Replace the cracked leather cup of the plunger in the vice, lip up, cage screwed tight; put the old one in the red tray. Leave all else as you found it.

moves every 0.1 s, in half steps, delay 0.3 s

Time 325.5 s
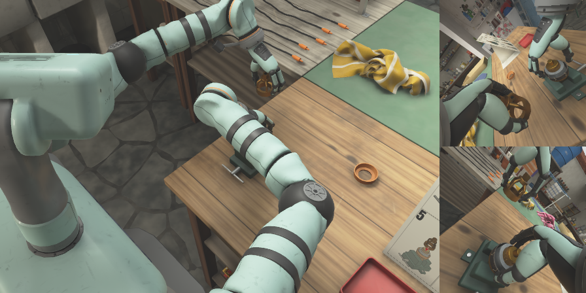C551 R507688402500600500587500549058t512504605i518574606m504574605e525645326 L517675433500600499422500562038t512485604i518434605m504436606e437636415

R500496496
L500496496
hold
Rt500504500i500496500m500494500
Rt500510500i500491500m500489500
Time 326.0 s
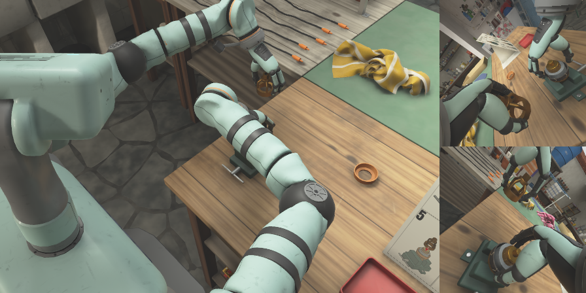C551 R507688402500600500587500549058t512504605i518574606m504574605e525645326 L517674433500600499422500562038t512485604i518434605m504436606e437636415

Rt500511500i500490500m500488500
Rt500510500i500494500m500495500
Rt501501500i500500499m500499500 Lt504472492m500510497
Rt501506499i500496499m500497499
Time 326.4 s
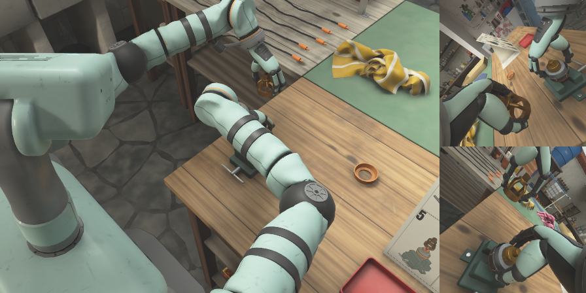C551 R507688402500600500587500549050t512508605i518570606m504569605e525645326 L517675433500600499422500562038t512485604i518434605m504436606e437636415

Rt501512498i500492499m500494499
Rt501514498i500491499m500493498
R500484496t501516497i499489499m500490498
R500460496 Lt502471491i500520495
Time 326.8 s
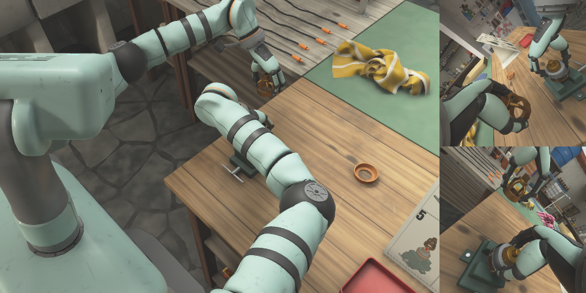C551 R507688402500600500587500549042t512512605i518567605m503567606e525645326 L517675433500600499422500562038t514486604i518434605m503436605e437636415

R505436496500502500500t501517497i499489498
R516420493500504500500
R542432487500508500500
R576468483500514500500
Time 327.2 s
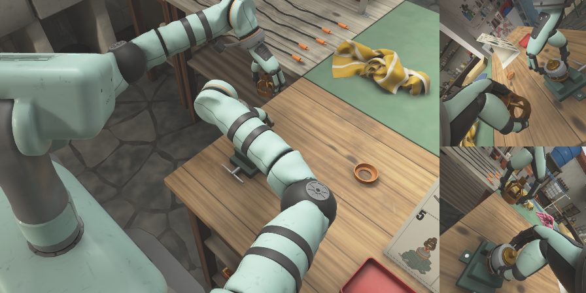C551 R507684402500600500587500549040t512513604i518565605m503565605e526643326 L517675433500600499422500562038t514486604i518434605m503436605e437636415

R597502478500516500500
R599522478500514500500
R595530477500512500500
R593534476500510500500
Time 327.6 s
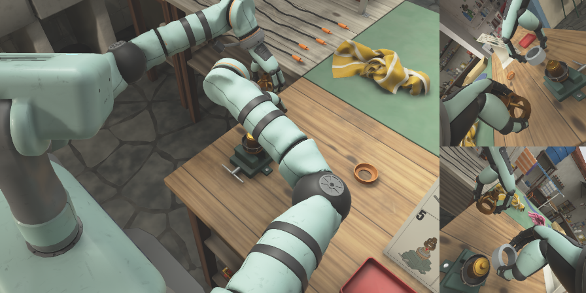C551 R517672400500600500590500543039t512513605i517565605m503564605e531636323 L517674433500600499422501562038t513486604i519434605m503436605e437636415

R593534476501508498500
R593534476501508498500
R593536476500508500500
R592538478500508500500
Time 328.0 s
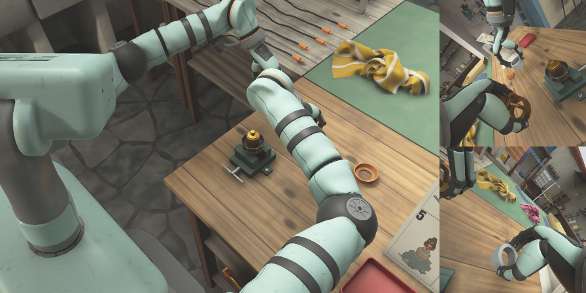C551 R539679395499600500594501534039t512513605i517565605m503564605e539641315 L517675433500600499422500562038t513486604i519434605m503436605e437636415

R590536479501508498500
R585532479501506498500
R570524482501506498500
R549516486
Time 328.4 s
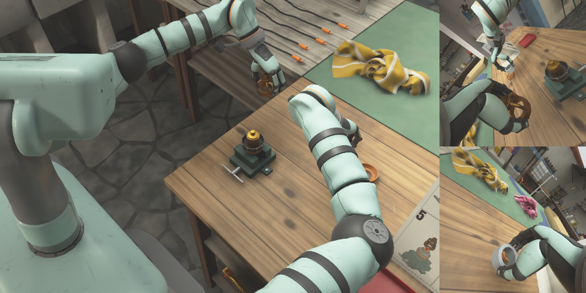C551 R560688391499600500596501528039t512513605i517565605m503564605e544644309 L517674433500600500422500562038t513486604i519434605m503436605e437636415

R527508492501502498500
hold
hold
hold
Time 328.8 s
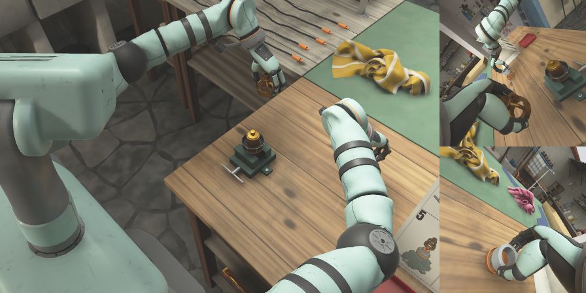C551 R575694387500600499597501524039t512513605i517565605m503564605e545646306 L517674433500600500422500562038t513486604i519434605m503436605e437636415

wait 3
R497496498
hold
hold
R497496496
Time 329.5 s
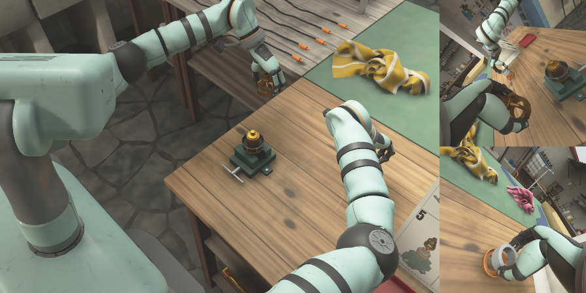C551 R577695387500600500597500524039t512513605i517565605m503564605e545646306 L517674433500600500422500562038t513486604i519434605m503436605e437636415

hold
R499500497
R500514496e494500506
R503530495500502500500e492508507
R503532495e491514509
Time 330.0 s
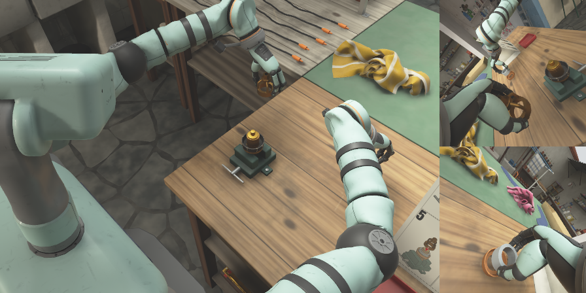C551 R577695387500600500597500524039t512513605i517565605m503564605e545646306 L517674433500600500422500562038t513486604i519434605m503436605e437636415

R500530496
R499522497
R499514497
R497506496
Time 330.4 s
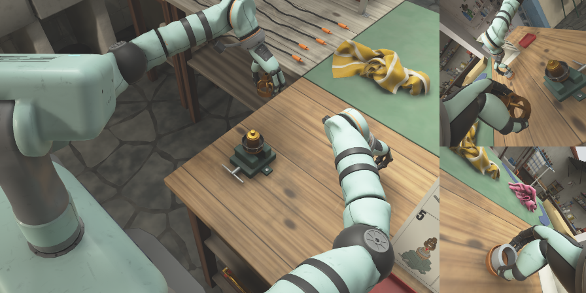C551 R577702387500600499597500523039t512513605i517565605m503564605e544648307 L517675433500600500422500562038t513486604i519434605m503436605e437636415

hold
hold
hold
Rt500513498i500492499m501495499
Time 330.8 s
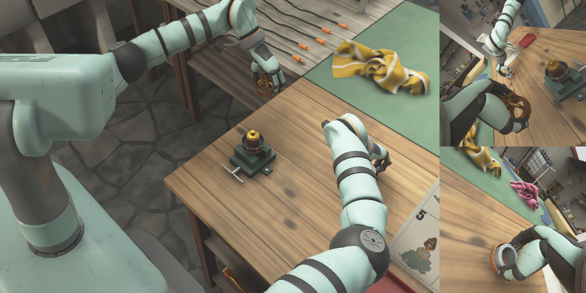C551 R577705387500600500597500523039t512513605i517565605m503564605e543650307 L517674433500600500422500562038t513486604i519434605m503436605e437636415

R499500497502498501500t500504500i500497500m500498500
Rt500499500i500501500m500501500
R497500496499502502500t500499500i500502500m500502500
Rt500499500i500503500m500503500
R500496496t500499500i500503500m500503500
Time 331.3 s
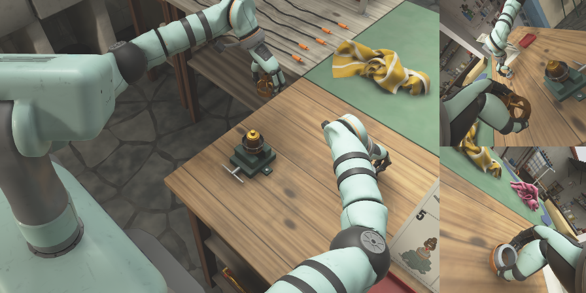C551 R577705387500600500597499524041t512511605i518565605m503564605e544650307 L517674433500600500422500562038t513486604i519434605m503436605e437636415

R500474496t500495500i500506500m500507500
R493448496502500501500t501490500i500512500m500514500
R464434498508500502500t501488500i500513500m500514500
R435432498514500503500i500508500
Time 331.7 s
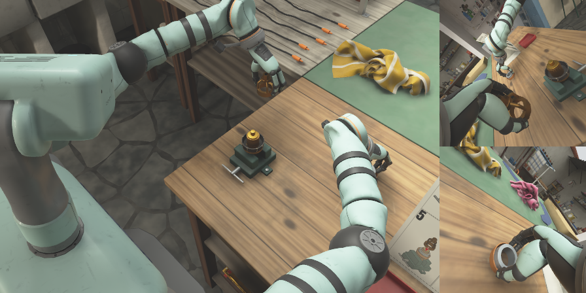C551 R577704387500600500597500523045t512510605i518568605m503567605e543650307 L517675433500600499422500562038t513486604i519434605m503436605e437636415

R415438501519500504500i500503500
R405448502522500505500m501501500e508494490
R402454503521502507500
R401454502521502507500
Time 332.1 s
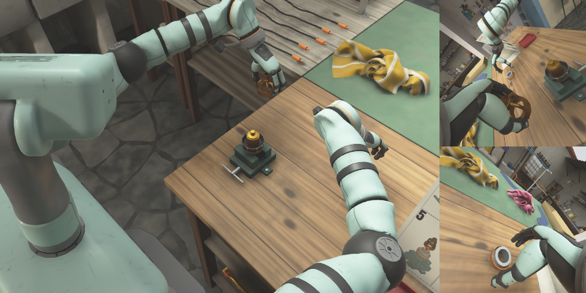C551 R568691388499600508597499523071t513498605i518581605m503581605e547647303 L517674433500600500422500562038t513486604i519434605m503436605e437636415

R401454502521500507500
R401456502521500507500
R398462503526500507500
R401472502530500508500
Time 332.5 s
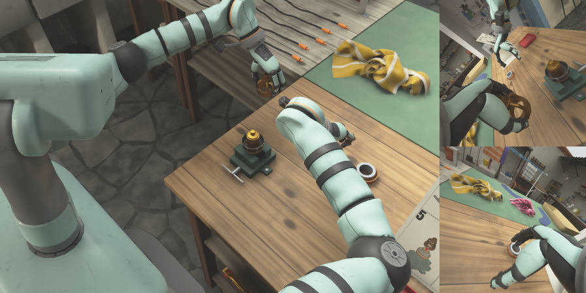C551 R546680389495597525598499522072t513497605i518581605m504582605e548646301 L517675433500600499422500562038t513486604i519434605m503436605e437636415

R406488500534500510500
R414504502534500510500e476550507
R423522507532502509500e459576507
R432538515527502508500e448588503
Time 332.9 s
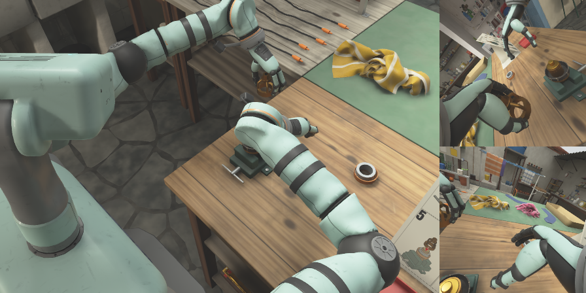C551 R525674391491589545598499522072t513497605i518581605m504582605e546648304 L517674433500600499422500562038t513486604i519434605m503436605e437636415

R457554529516500504500e443582500 L497496496
R479564534e445568499
R492554527503500499500e457548499
R497536517e471530498
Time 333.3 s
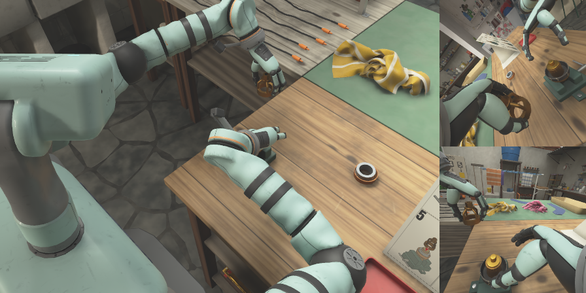C551 R509680395486577563598501521072t513497605i518581605m504582605e537663306 L517674433500600500422500562038t513486604i519434605m503436605e437636415

R499518506e485514498
hold
hold
hold
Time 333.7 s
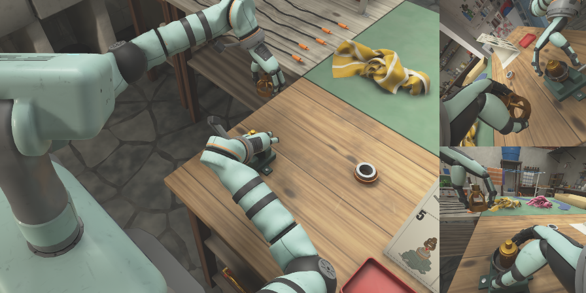C551 R507690401487576564598500521072t513497605i518581605m504582605e528674306 L517675433500600499422500562038t513486604i519434605m503436605e437636415

hold
hold
hold
R502496497
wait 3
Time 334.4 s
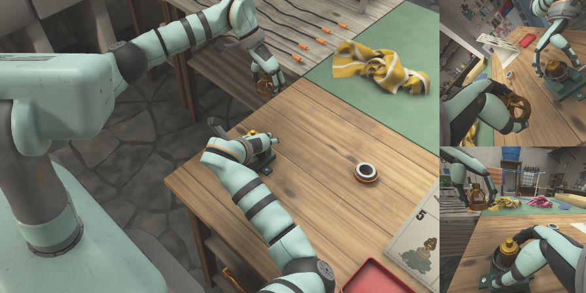C551 R507691401487576564598500521072t513497605i518581605m504582605e527675306 L517675433500600499422500562038t513486604i519434605m503436605e437636415

Rt500505500i500494500m500494500
Rt500510500i500488500m500488500
Rt500511500i500488500m500488500
Rt500510500i500495500m500495500
Rt500499500
Rt500505500i500496500m500498500
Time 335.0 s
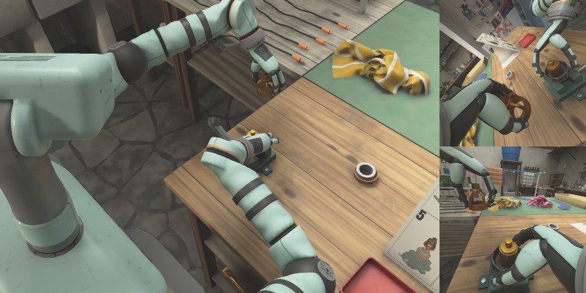C551 R507691401487576564598500521061t513502605i518575605m504576605e527675306 L517675433500600499422500562038t513486604i519434605m503436605e437636415

Rt500511500i500491500m500496500
Rt501517499i500488499m500494499
R499484497
R499460497m500494499
R501436494500502500500i499489499
R504420489500508500500t501516498e494486519
R511432476500516500500
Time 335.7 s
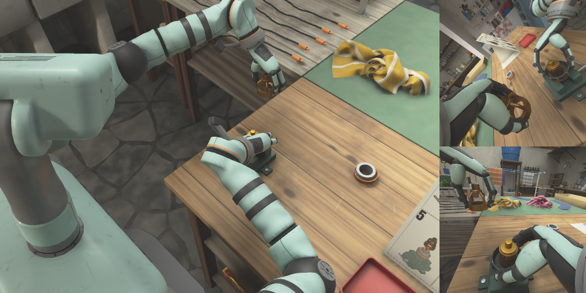C551 R507690401487576564598500521052t513506605i518570605m504571605e527675306 L517675433500600499422500562038t513486604i519434605m503436605e437636415

R520464461500528500500
R528492449500534500500
R531502444501536498500
R538506436501536498500e437558474
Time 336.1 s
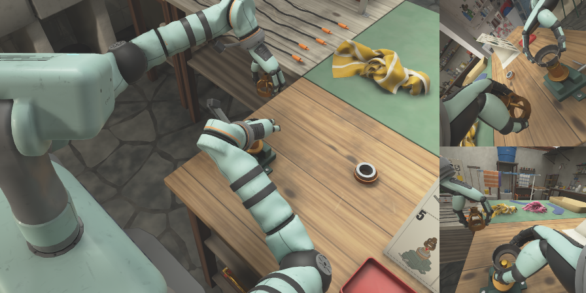C551 R509675399490576565599500515052t513506605i518570605m504570605e525674309 L517675433500600499422500562038t513486604i519434605m503436605e437636415

R546512425498536499500e428566460
R552518415498536499500e437558453
R554522411499534497500e455548450
R554522411499532497500e468538450
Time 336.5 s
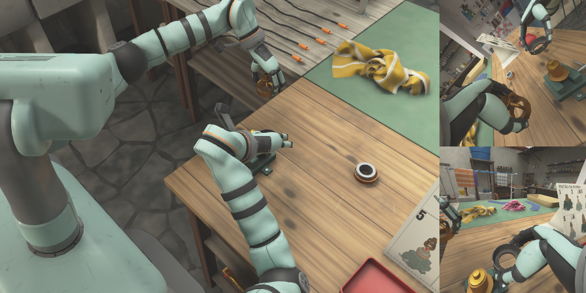C551 R517675387507575565599501489052t513506604i518570605m504570605e514685305 L517675433500600499422500562038t513486604i519434605m503436605e437636415

R556520412500532500500e473532450
R555520414500532500500e473526453
R553522413499532497500e474524456
R554520411499534497500e476520457
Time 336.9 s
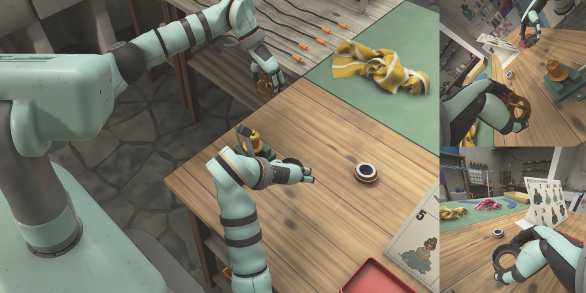C551 R528680368522576561594500465052t513506604i518570605m504570605e503696294 L517675433500600499422500562038t513486604i519434605m503436605e437636415

R556520412498534499500e487514458
R555520414498532499500e498512458
R555520414498532499500e503510458
R556520412500532500500e504508459
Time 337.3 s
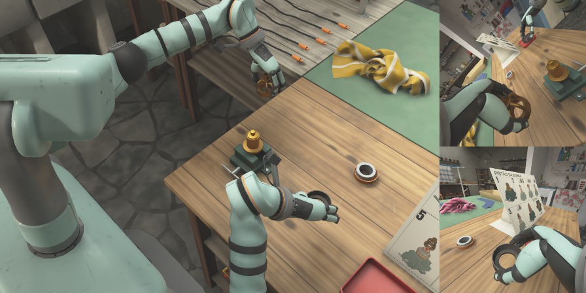C551 R541684349536575555583501444052t513506604i518570605m504570605e497702284 L517675433500600499422500562038t513486604i519434605m503436605e437636415

R556520412500532500500e504506459
R552518415498530499500e506506464 Lt502471492i498520496m502509498
R549516420499528497500e509504468
R541514434499524497500e506502476
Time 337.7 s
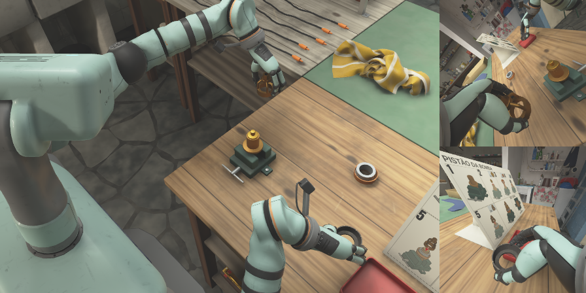C551 R553689330548576544568501426052t513506604i518570605m504570605e496704274 L517675433500600499422500562038t513486604i519434605m503436605e437636415

R529510452498518499500e506500485
R516504472500512500500e506498494 Lt502473492i498519495
R506500490
Lt502474493i499518496m500509498
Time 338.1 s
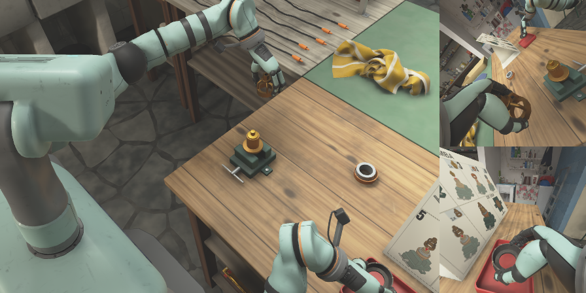C551 R564693313556576534551500414052t513506604i518570605m504570605e497705267 L517675433500600500422500562038t513486604i518434606m504436606e437636415

hold
Lt502473492
hold
Rt500516499
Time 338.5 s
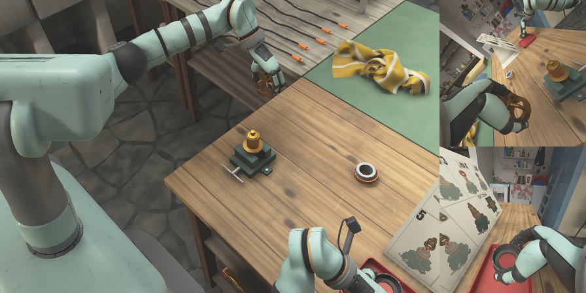C551 R567694309558576531547500412052t513506604i518570605m504570605e498705265 L517675433500600500422500562038t513486604i517434605m504436606e437636415

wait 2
R498514499
R499532502500498500500
R501542503
R501544503
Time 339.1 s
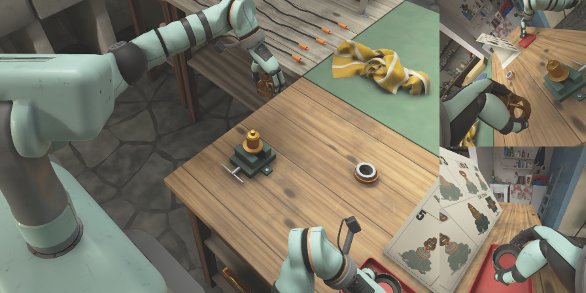C551 R567695309558576531547500412052t513506604i518570605m504570605e498705265 L517675433500600500422500562038t513486604i517434605m504436606e437636415

R499534502
R500522500e508498486
R499510497
hold
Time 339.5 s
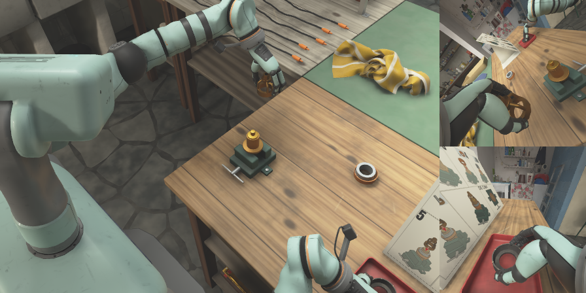C551 R567705310558576531547500412052t512506604i518570605m504570605e497705261 L517675433500600500422500562038t513486604i517434605m504436606e437636415

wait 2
Rt500509500i500495500m500497500
R500498500500498500500t500501500i500499500m500499500
Rt500499500i500501500m500501500
R499498497502500501500t500499500i500502500m500502500
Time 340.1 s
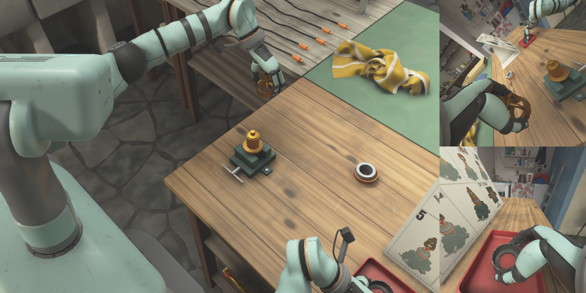C551 R567707310558576531548500412052t512506604i518570605m504570605e497705258 L517675433500600499422500562038t513486604i517434605m504436606e437636415

R499498497t500499500i500503500m500503500
R498494499t500498500i500503500m500504500
R497474498t500493500i500508500m499510500
R497450498t500495500
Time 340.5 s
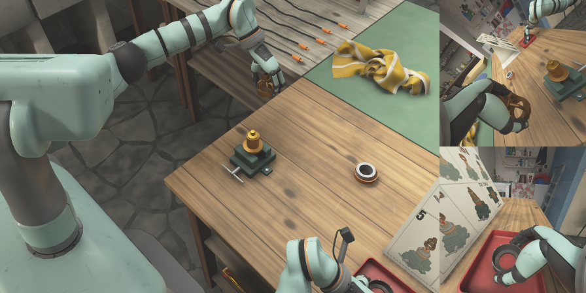C551 R567707310557576531548500412055t512503604i518571605m504571605e498705258 L517675433500600500422500562038t513486604i517434605m504436606e437636414

R494430510500498500500i500505500m499505500
R495422529500496500500e516492566
R501444560501490498500e529488567
R504474587501484498500e533484560
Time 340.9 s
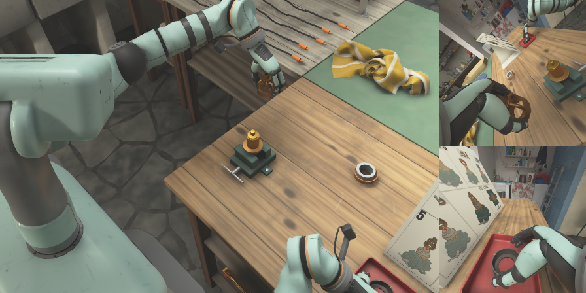C551 R567701310557576532548500412069t512498604i518579606m504580605e497705261 L517675433500600500422500562038t513486604i517434605m504436606e437636415

R507486598501484498500e532480557
R507486598501484498500e533476555
R505488599501482498500e535474552
R506490600503482499500e536470550
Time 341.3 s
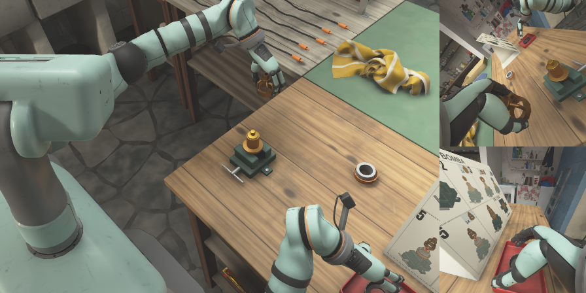C551 R567690324555576536555500416070t512498604i518580606m503581605e502703276 L517675433500600500422500562038t513486604i517434605m504436606e437636415

R507490598503482499500e536466550
R507490598503480499500e536464547
R507494598503480499500e536460547
R507498598503482499500e536456547 Lt501473493i500518496m501509497
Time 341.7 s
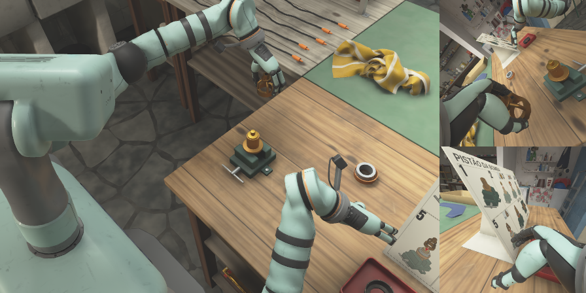C551 R569688346551575542564500423070t512498604i518580606m503581605e509697288 L517675433500600500422500562038t513486604i517434605m504436606e437636415

R506506588503484499500e532458541
R505516574502486501500e526464531
R504524541502490501500
R500528512
